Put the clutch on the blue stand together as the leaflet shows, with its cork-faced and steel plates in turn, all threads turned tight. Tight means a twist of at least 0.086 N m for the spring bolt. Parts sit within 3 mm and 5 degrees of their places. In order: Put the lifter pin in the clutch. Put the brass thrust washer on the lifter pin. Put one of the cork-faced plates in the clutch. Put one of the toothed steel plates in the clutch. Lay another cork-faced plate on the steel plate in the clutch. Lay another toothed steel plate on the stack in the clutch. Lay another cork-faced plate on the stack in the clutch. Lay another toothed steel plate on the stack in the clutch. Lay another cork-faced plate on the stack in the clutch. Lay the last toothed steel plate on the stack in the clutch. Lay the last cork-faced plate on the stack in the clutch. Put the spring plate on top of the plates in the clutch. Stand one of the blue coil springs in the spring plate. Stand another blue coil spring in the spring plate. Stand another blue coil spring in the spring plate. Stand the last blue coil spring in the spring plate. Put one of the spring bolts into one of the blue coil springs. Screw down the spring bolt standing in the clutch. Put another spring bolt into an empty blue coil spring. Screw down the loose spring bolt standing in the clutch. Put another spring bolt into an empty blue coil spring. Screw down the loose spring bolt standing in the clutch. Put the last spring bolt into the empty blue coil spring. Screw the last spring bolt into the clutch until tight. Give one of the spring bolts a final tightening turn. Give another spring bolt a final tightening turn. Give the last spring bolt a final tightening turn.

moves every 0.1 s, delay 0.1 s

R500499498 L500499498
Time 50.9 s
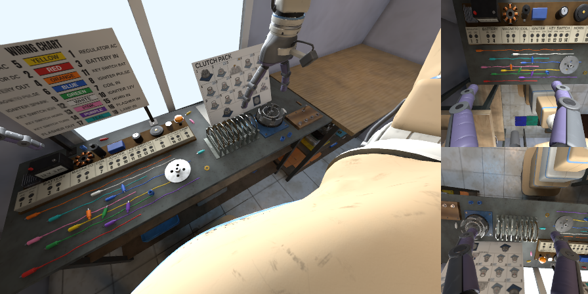C554 R535562342500600500415500448126t500426646i500574647e585484319 L387562288500600500585500552126t500575646i500426647e400488234 E468554

E510499
E535496
R500498499 E569491
E599487
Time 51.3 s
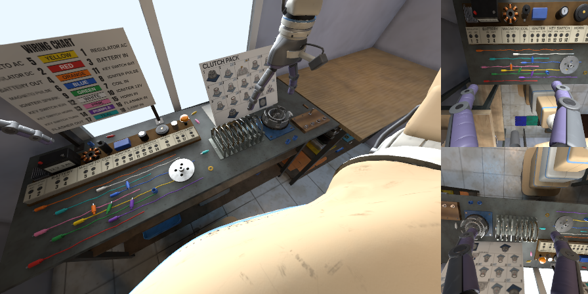C553 R548562337500600500409500458126t500426646i500574647e594485308 L394562301500600500591500542126t500575646i500426647e401488245 E475554

E616485
E615485
E594488
E559492
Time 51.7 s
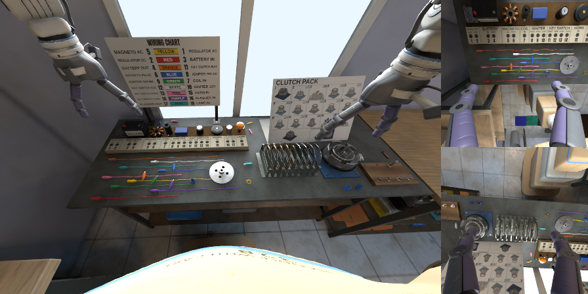C549 R590563305500600500400500504126t500426646i500574647e619486258 L437563342500600500600500496126t500575646i500426647e418490289 E502550

hold
hold
hold
hold
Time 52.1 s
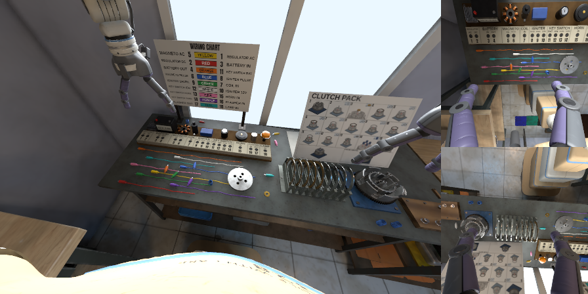C549 R597563295500600500401500514126t500426646i500574647e621486246 L448563348500600500599500486126t500575646i500426647e424490297 E508549

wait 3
R499494499e494489499 L500494498e502496501
R499485498e489475495 L500485498e503488501
R499477498e487467494 L499478498e504482501
R499474498e487467495 L499474498e505480501
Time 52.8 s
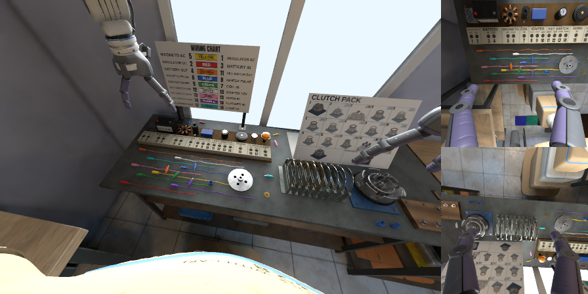C549 R597563295500600500401500514126t500426646i500574647e617481243 L448563348500600500599500486126t500575646i500426647e424488297 E508549

R500474499e489469497 L499474499e505480501
R500476500e491471498 L499476499e504480501
R499481499e493474500 L499483499e502483503
R499489499e495482502 L500491499e500489503
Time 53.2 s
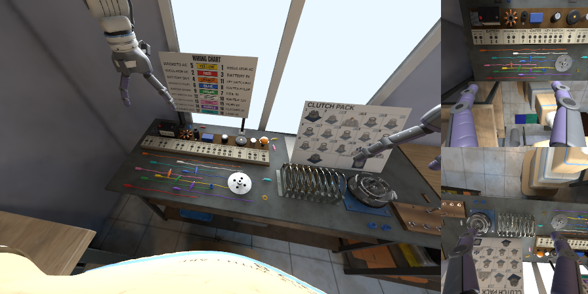C549 R598562296500600500401500514126t500426646i500574647e614477242 L448562348500600500599500486126t500575646i500426647e425489298 E508549

R499496499e497492502 Le501496503
hold
hold
L499498498
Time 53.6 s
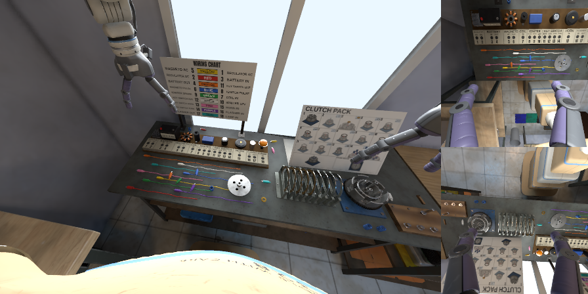C549 R598564296500600500401500514126t500426646i500574647e613478242 L449564349500600500599500486126t500575646i500426647e425491298 E508549

hold
R500498498
R504497498501501500500
R509496497502502500500
R515495495503503501500
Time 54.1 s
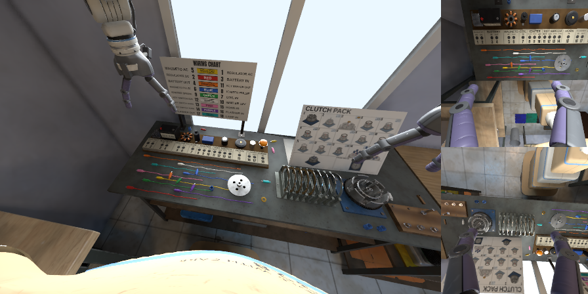C549 R598563296500600500401500514126t500426646i500574647e614478241 L448564349500600500599500486126t500575646i500426647e425490298 E508549

R521495493504504501500e509503483
R526495491506505502500e511504478
R528496488506505503500e515507474
R530499485507506504500e518511471
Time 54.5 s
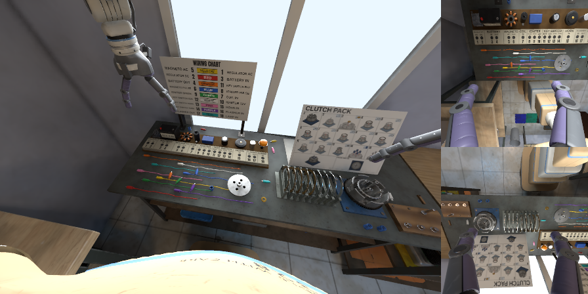C549 R609561293497600508402495521126t500426646i500574647e620481230 L448563349500600500599500486126t500575646i500426647e425490298 E508549

R530503483507505504500e518516470
R528508481507504506500e520521468
R523513481507504507500e521527469
R516520482507502508500e522533472
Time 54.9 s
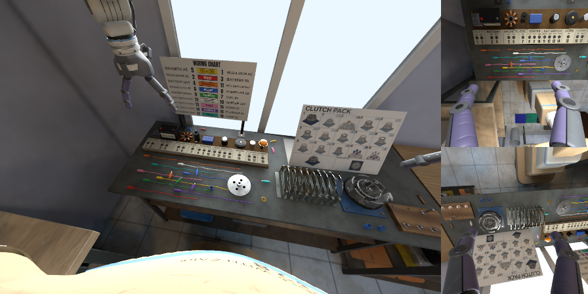C549 R621564287489598519405484526126t500426646i500574647e629490215 L448563349500600500599500486126t500575646i500426647e425491299 E508549

R508526484506499509500
R499531488506496511500
R488533494506492511500e520546490
R477535499506489510500e520552498
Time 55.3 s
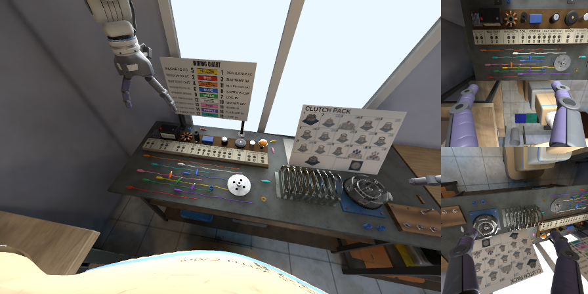C549 R623576282473592527408467521126t500426646i500574647e638508206 L448563349500600500599500486126t500575646i500426647e425491299 E508549

R466536504507485510500e517553508
R459532508507481508500e514548517
R452528511507477506500e512544528
R448524512507474504500e508538538
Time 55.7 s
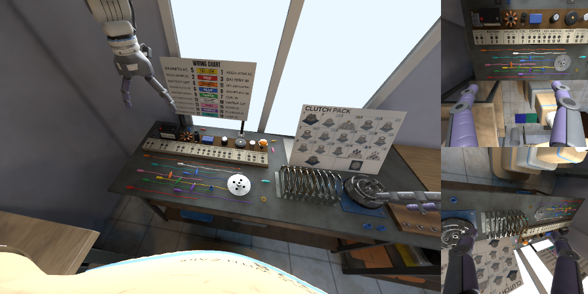C549 R607591285453584527412453494126t500426646i500574647e644529213 L448563349500600500599500486126t500575646i500426647e424491299 E508549

R449518510507473501500e504530541
R449515508507471498500e501524546
R454512505508470495500e498510548
R463509503508470492500e494499548
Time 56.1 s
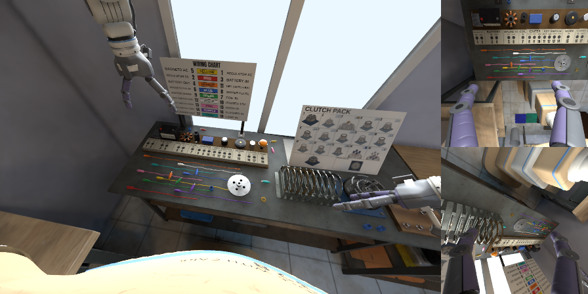C549 R586600289444582514423456454126t500426646i500574647e645539231 L448564349500600500599500486126t500575646i500426647e424491299 E508549

R471507500508470490500e492492547
R481506499507472488500e489486543
R491505499507474486500e487479538
R499504499506476484500e485474535
